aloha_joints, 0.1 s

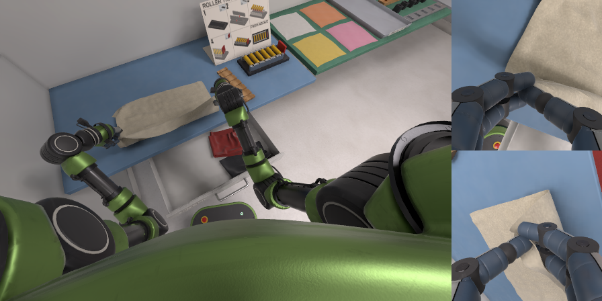R joints -20 10 111 -15 -55 -156, 638 -48 924, 46 16 -88, -89 5 -45, 0, tips 0 -3 141, 12 0 144, -12 2 146. L joints 36 1 128 47 -95 106, 490 397 923, 40 15 -90, 63 -76 16, 0, tips 0 1 140, 12 -1 143, -12 -5 145. Torso joints 561. Base. Head -9 66. Camera 92 -8 1544, 40 -6 -91, -15 -99 0
[0.623, 0.023, 2.226, 0.812, -1.659, 1.850, 0.00, 0.000, 0.001, 0.140, 0.012, -0.001, 0.143, -0.012, -0.005, 0.145, -0.341, 0.180, 1.943, -0.270, -0.965, -2.715, 0.00, 0.000, -0.003, 0.141, 0.012, 0.000, 0.144, -0.012, 0.002, 0.146, 0.561, 0.000, 0.000, 0.000, -0.149, 1.149]

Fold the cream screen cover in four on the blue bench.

[0.642, -0.071, 2.237, 0.805, -1.660, 1.813, 0.00, 0.000, -0.017, 0.129, 0.012, 0.013, 0.136, -0.012, 0.014, 0.134, -0.340, 0.098, 1.970, -0.268, -0.970, -2.717, 0.00, 0.000, 0.019, 0.127, 0.012, -0.018, 0.133, -0.012, -0.018, 0.133, 0.561, 0.000, 0.000, 0.000, -0.149, 1.149]
